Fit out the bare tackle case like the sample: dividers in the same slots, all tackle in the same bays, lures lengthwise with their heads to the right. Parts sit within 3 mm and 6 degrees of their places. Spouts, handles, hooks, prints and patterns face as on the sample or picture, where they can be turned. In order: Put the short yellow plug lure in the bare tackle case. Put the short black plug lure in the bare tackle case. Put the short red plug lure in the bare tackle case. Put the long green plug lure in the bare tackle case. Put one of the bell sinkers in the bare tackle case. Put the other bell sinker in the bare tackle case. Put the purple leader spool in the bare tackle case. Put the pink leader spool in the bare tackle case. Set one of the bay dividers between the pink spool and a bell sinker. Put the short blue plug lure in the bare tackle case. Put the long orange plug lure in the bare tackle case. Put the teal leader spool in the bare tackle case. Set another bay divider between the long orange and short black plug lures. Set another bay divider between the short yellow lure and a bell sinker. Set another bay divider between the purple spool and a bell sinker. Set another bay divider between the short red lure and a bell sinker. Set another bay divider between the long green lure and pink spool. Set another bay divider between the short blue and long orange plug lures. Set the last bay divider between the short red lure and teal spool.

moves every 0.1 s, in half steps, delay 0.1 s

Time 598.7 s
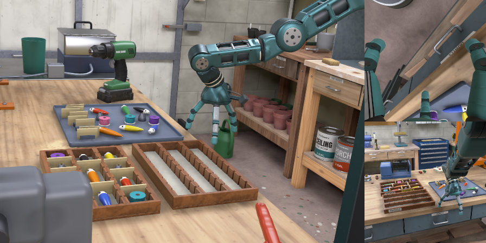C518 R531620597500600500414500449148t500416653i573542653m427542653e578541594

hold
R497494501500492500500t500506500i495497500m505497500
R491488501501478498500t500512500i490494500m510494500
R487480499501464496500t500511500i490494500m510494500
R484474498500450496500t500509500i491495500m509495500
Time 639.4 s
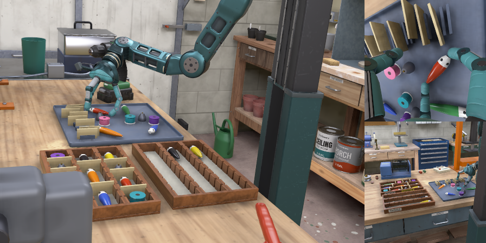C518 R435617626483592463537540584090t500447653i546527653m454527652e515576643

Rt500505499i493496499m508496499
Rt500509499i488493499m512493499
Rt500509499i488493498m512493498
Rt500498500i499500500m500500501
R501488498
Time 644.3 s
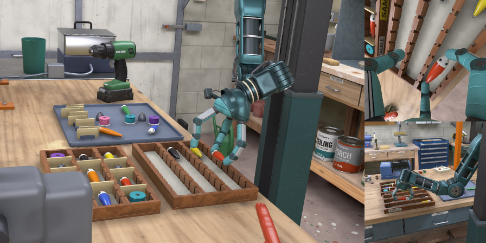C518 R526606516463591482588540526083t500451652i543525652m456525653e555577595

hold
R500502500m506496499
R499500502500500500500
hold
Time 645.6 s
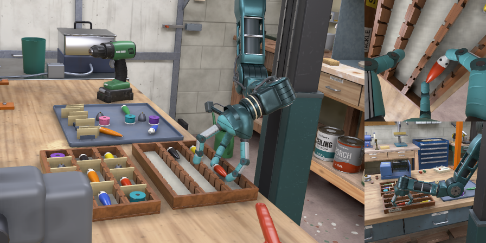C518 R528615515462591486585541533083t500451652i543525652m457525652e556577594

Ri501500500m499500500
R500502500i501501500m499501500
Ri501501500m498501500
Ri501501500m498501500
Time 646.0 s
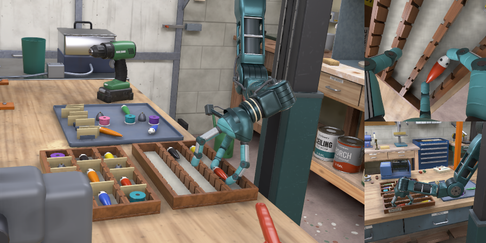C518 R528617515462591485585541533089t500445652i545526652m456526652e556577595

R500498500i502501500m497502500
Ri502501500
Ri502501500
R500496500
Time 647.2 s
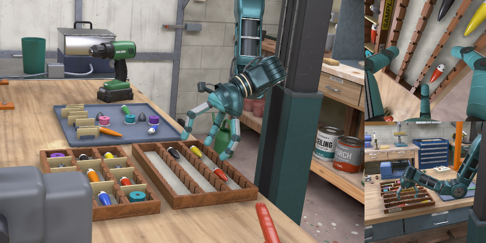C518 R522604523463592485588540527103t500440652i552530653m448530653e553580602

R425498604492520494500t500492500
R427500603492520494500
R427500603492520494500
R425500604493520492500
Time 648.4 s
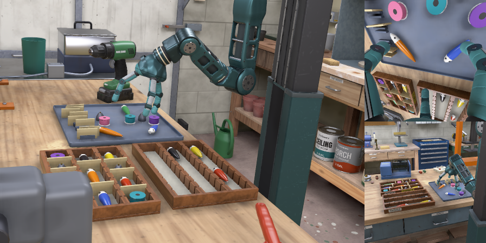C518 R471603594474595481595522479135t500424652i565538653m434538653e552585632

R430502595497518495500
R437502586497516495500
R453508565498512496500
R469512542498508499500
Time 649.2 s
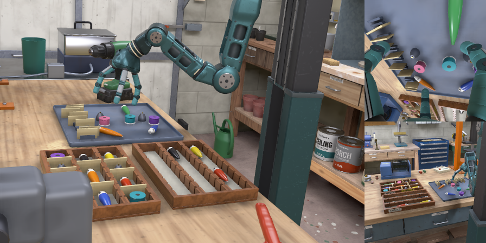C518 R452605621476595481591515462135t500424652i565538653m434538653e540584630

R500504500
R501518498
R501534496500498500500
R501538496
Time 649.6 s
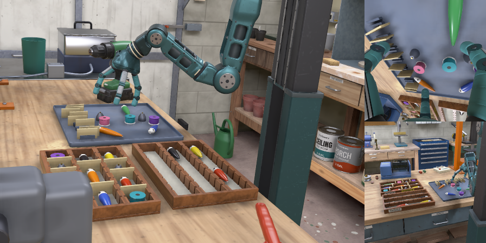C518 R452606621476595481591515462135t500424652i565538653m434538653e541584631

R501534498
R502522501
R497512500
R482504494
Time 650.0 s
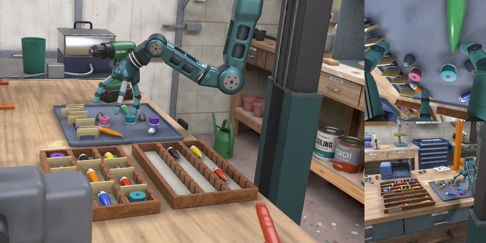C518 R453614620477595481591515462135t500424652i565538653m434538653e544585631

R468500485
R463500486
R461500492
R458500498
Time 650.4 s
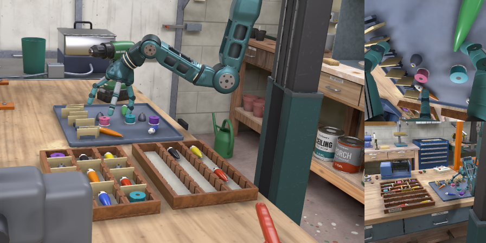C518 R447614618477595481591515462135t500424652i565538653m434538653e538584630

R462496503
R478486503
R493474505503500502500
R508468522515502507500
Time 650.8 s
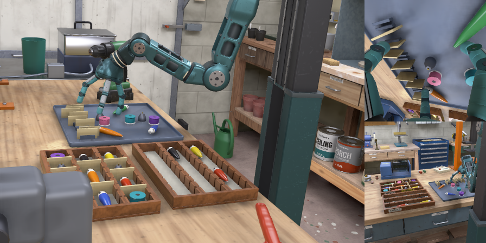C518 R439613618477595481591515462135t500424652i565538653m434538653e531583629

R516468544527504508500
R524482563529506508500
R527498575527506508500
R527504582525504507500
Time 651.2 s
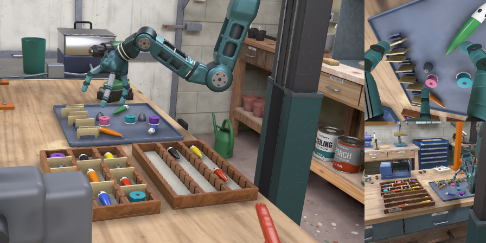C518 R441607625472596494590524463135t500424652i565538653m434538653e535583630

R526504577523504506500
R517504546515502504500
hold
hold
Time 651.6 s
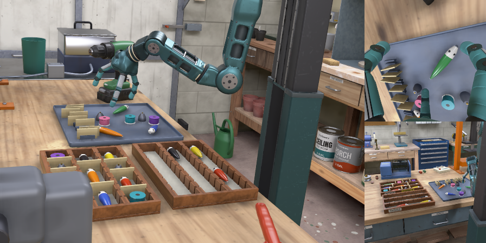C518 R447608643467594512587535466135t500424652i565538653m434538653e543585631

R498500499
R497502500
R497514500502498501500
R497528498
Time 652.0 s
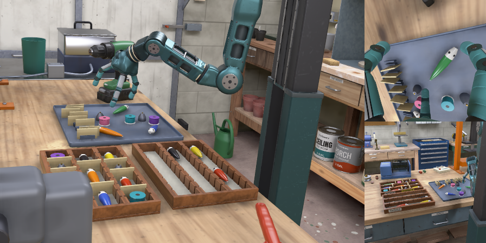C518 R447608643467593513587536466135t500424652i565538653m434538653e543585631

R498534499500498500500
R498532499t500506500i498499500m502499500
R500524500t500508500i496498500m504498500
R501516498t500506500
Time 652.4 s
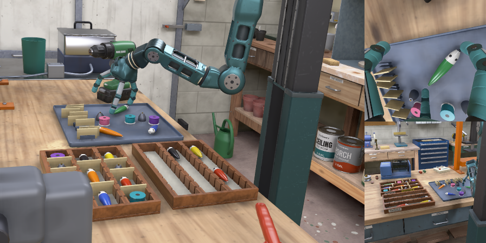C518 R447615642466593513587536467134t500425652i565538653m435538653e545585631

R500508500i496498500m503498500
R500504500i496498500m503498500
Rt500501500m503498500
Rt500499500
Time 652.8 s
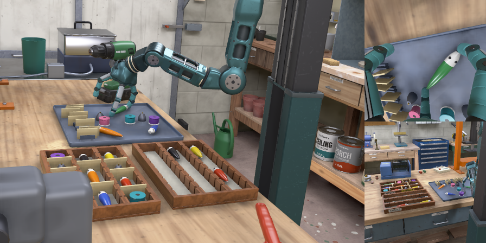C518 R447617642466593513587536467123t500431652i561535653m439535653e546585631

Rt500503501i493496501m507496501
Rt500507501i488493501m512493501
R500498500t500508501i487493501m513493501
R500480500
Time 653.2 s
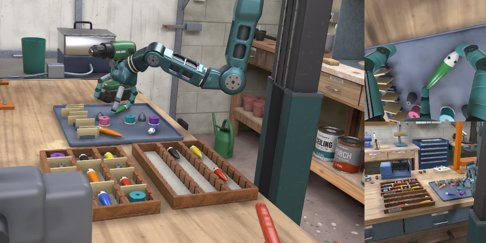C518 R447617642467593513587536467116t500436653i558534653m441534653e546585631

R500462500t500495499i501500500m501500500
R502454494
R506456482500498500500
R513466454501492498500
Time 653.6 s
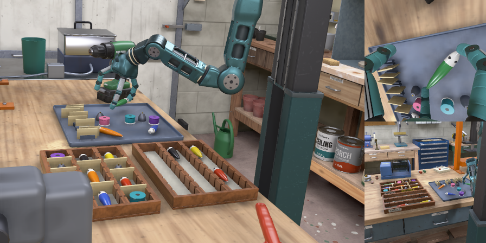C518 R447611642466593513587536467119t500434653i560535652m441534652e544585631

R523480426501488498500i498499500
R535492400500486497500
R541498384498484499500
R543500378498482499500i498499500m502499500
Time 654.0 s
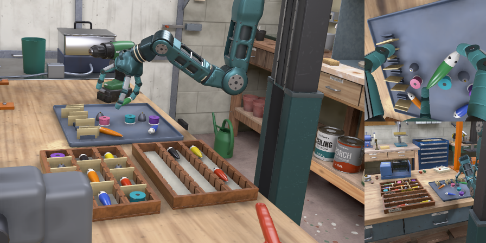C518 R453605624466594510590535476120t500433652i560535652m440534652e546585630

R543500378500482497500i497498500
R543500378498482496500
R541500377497482498500i497498501
R541500377498482499500m503498501
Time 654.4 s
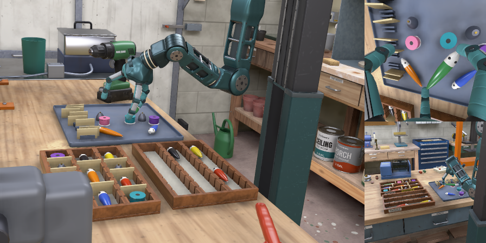C518 R463605596466594505593534488120t500432652i559534652m440535652e547585628

R541502377498482499500
R542500375498482499500
R543500378498482499500
R543500378498482499500m504498501
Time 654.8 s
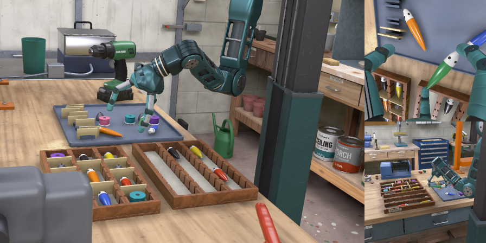C518 R472605569466594501594534501120t500432652i559534652m440534652e543584620

R541500377498482499500i497498501
R543498378498482499500
R543500378498482499500i496498500
R543500378497482500500
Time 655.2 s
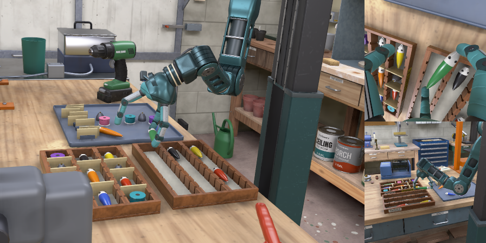C518 R482605542466594496593534513120t500432652i560534653m441534653e540581606

R542498380497482500500m504498500
R543498378497482500500i496498501
R542500380499482502500
R540502389499482502500i495497501
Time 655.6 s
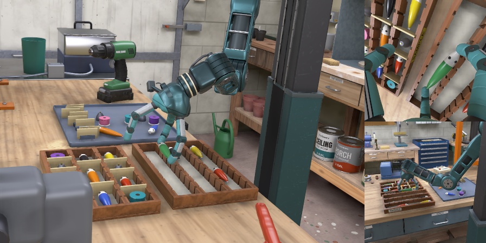C518 R491605515467594491590535525120t500432652i560534652m441534652e541573589

R535506400497484500500
R526514426497490500500
R515520456497494500500
R505514481498496499500
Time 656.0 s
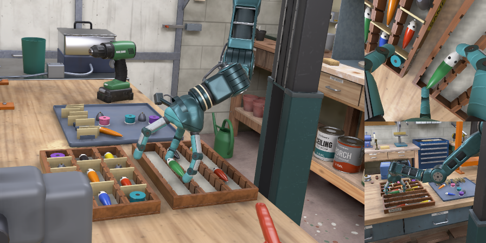C518 R498608495466593488587536534120t500432652i559534652m441534652e542563575

R501504496m505497501
hold
hold
Ri495497501
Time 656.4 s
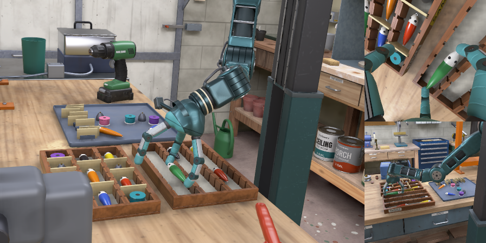C518 R498609494467594487587535535120t500432652i559534652m441534652e542561573

R499502502
R499510502500502503500
R499518504i494497500
R500522503
R499526502
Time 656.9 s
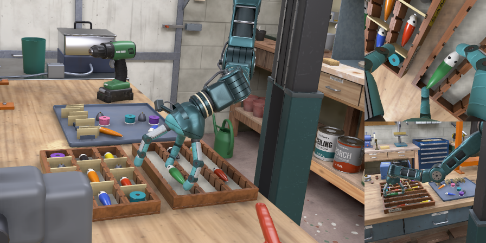C518 R498611494466593487587536534119t500432652i559534652m441534652e543562573

R498522499
R500516500t500497500i497498501m503498501
R500510500t500495500i500500502m500500501
Rt500495500i501501502m500500501
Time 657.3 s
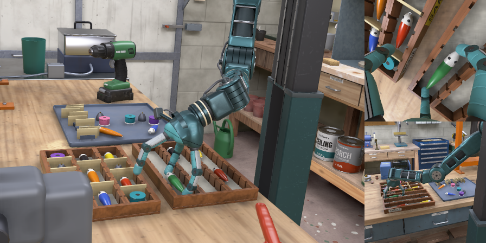C518 R498616494466593487587536534119t500432652i559534652m441534652e543561573

Ri501501501m500500501
Rm499500500
Ri502501500m499501500
Ri502501499m498501499
Ri502501499m498501499
hold
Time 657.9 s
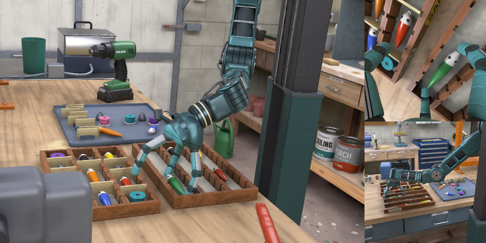C518 R498616494466593487587536534128t500427652i562536653m438536653e543561573

R500498500498500499500
R499494502491500495500
R498488503481498492500
R496486505476498491500
R498486503478500493500
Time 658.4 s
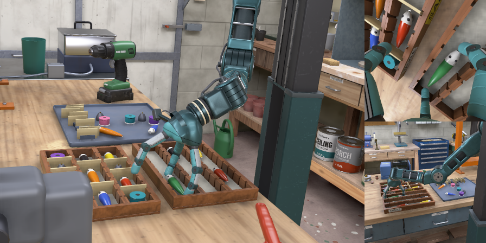C518 R498615494469593480588536532129t500427652i563536653m437536652e542565577

R501492496487500494500
R504498488494500498500
R504500485
R504500488500500500500
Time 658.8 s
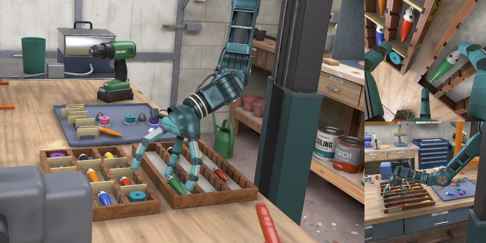C518 R498613493473591470589536528129t500427652i563536653m437536652e542568581

hold
R501500498
hold
hold
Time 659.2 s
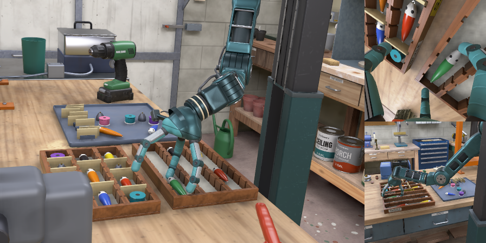C518 R499613492473591470589536528129t500427652i563536653m437536652e542567579

hold
R500478500
R500458503
R497454510501502498500
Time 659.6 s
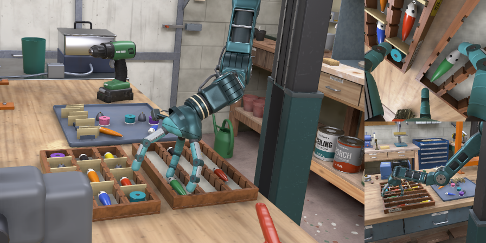C518 R499611491473591470589536528129t500427652i563536653m437536652e542567579

R490460523500506497500t500504500i498499500m503498500
R477472545501512493500t500510500i493496500m508496500
R464486571502518488500t500513500i490494500m511494500
R452494592500524487500i490494500m511494500
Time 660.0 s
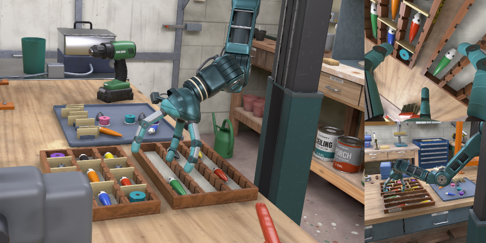C518 R496603497474592471591533524122t500431652i561535653m440535652e541568581

R447498606501528486500t500505500i490494500m511494500
R447498611502530484500t500503500i490494500m511494500
R446500613502530484500t500504500i490494500m511494500
R446500610503530487500t500507500i490494500m511494500
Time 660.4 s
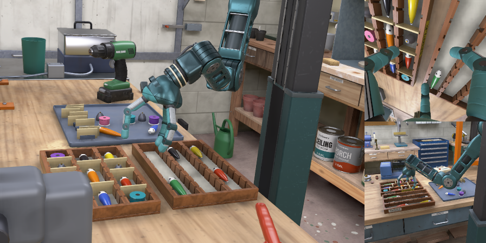C518 R487602516478594475597524507098t500441652i550529653m452528652e537574592

R446500610504530488500t500509500i490494500m510494500
R446500610506530487500t500509500i490494500m510494500
R445500612506532487500t500511500i490494500m510494500
R445500612504532488500t500512500i489494500m510494500
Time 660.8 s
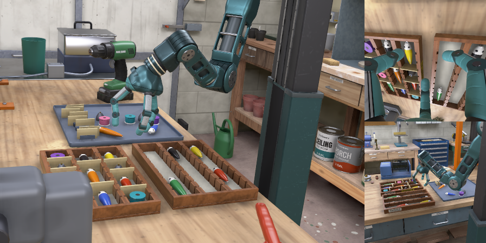C518 R474602544485597482598512483071t500450652i536521653m466520652e532577602

R446500610506530489500t500512500i490494500m505497500
R446500610506530489500t500512500i495497500m504498500
R446500610506532489500t500512500i496498500m503498500
R446500610507532491500t500506498i491495497m510494497
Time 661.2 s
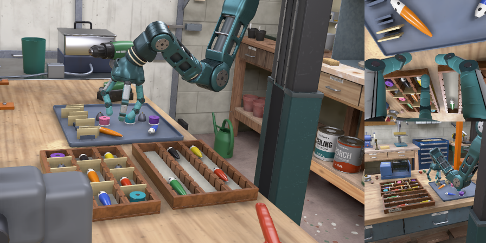C518 R462602569490599488592504460046t500465653i525514653m474515652e526578608

R446500610507532491500t500501500i498499500m501499500
R446502610507532491500t500503499i497498499m503498499
R447506609509530492500t500513496i488493494m512493494
R452514600508528493500t500500501i502501501m498501501
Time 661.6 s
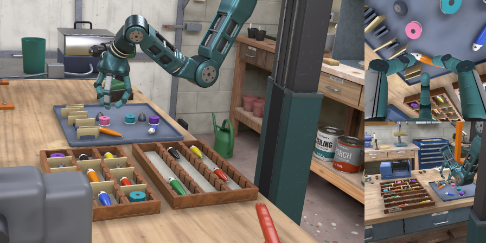C518 R450602594496600494579500439035t500471652i521512652m479512651e518576614

R457522586507524495500t500500501i500500501m500500501
R470530560505516497500t500495503i508505504m492505504
R484530533504510498500
R494520513i504502501
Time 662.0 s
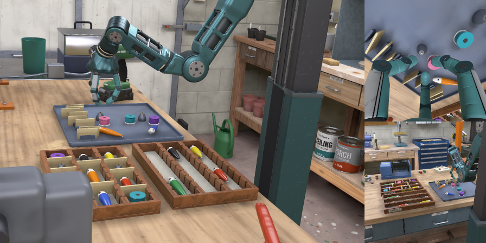C518 R441607612500600499568499426030t500475652i519511652m481511651e512574619

hold
R501500498502500501500
hold
R500500500
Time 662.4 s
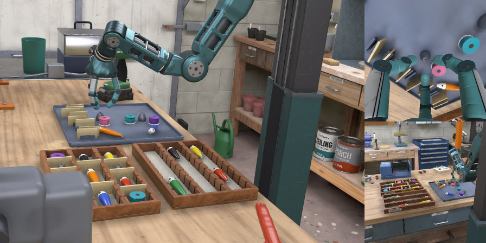C518 R441610614500600500566500425036t500474653i523513653m478513653e512574619

R500504500
R500518500
R500532500
R500538500
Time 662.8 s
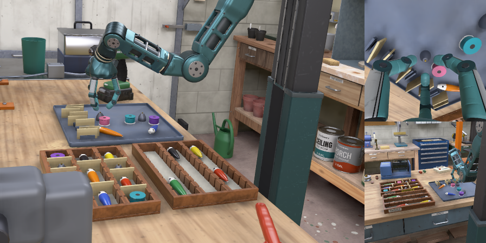C518 R441611614500600500566500425036t500474653i523513653m478513653e512575619

R500536500t500504500i497498500m503498500
R500526500t500509500i492495500m508496500
R500516500t500503499i497498499m503498499
R500508500t500507497i491495496m509495496
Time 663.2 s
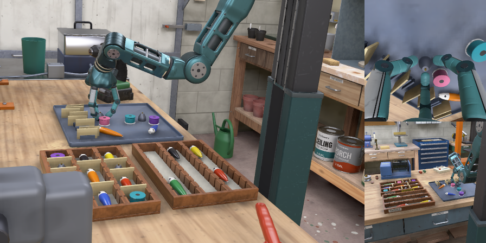C518 R441619614500600500566500425029t500478653i520512653m480511653e514576620

R500504500t500505500i499499500m501500500
Rt500505499i494497498m505497498
Rt500508497i488493495m511494495
Rt500512494i483490491m517490491
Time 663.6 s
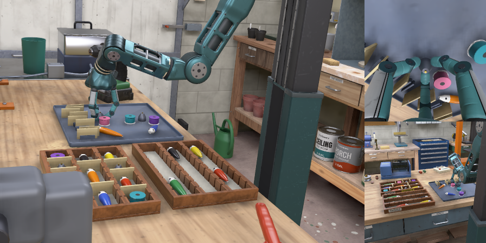C518 R441620614500600500566500425022t500481653i517510652m483510652e514576620

Rt500512494
hold
hold
Rm515492492
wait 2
R500482500
R501462498
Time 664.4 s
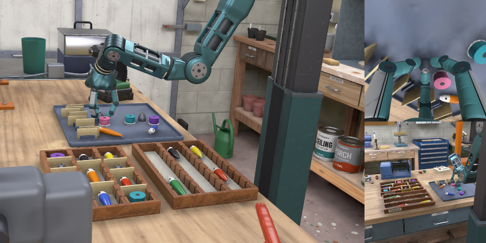C518 R441620614500600500566500425020t500482652i516509652m484509652e514576620

R502450494500498500500
R508452486500494500500
R525464461499484502500
R541478435500472503500
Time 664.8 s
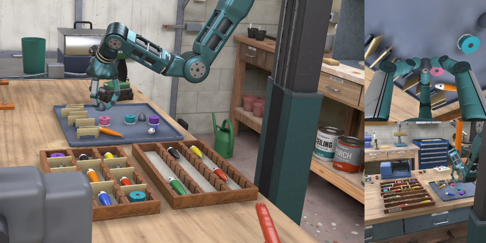C518 R442610612500600500568500427020t500482652i516509652m484509652e513575619

R555490411499462504500
R563496397499456504500
R569498394499454504500
R569498394499456504500
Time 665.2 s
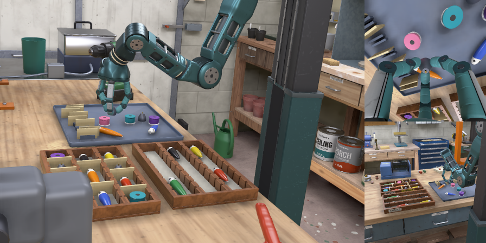C518 R455608592497600499587503451020t500482652i516509652m484509652e522578615

R567500393499456504500
R567500393500454503500
R568500391500454503500
R568500391499454504500i483492491m516492492
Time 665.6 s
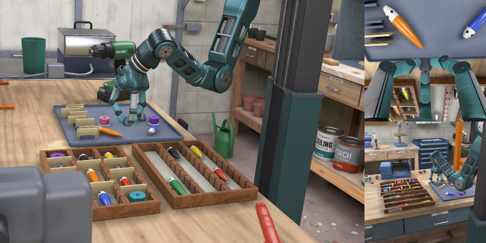C518 R470608568494600499598506483020t500482652i516509652m484509652e530580610

R568500391499454504500i483492491m516493492
R566500394501454506500i483492491m516493492
R563498402502458504500i483492491m516493492
R555498411500462503500i483492491m516493492
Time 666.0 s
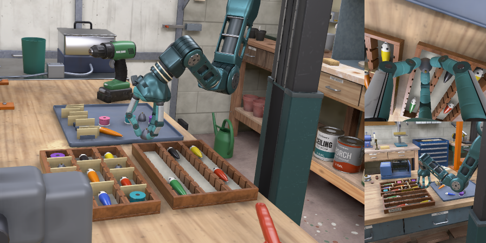C518 R483608547490599497599510514020t500482652i516509652m484509652e535579604

R542502431500472503500i483492491m516493492
R529506454500482503500i483492491m516493492
R515504478499490502500i483492491m516493492
R504500495i483492491m516493492
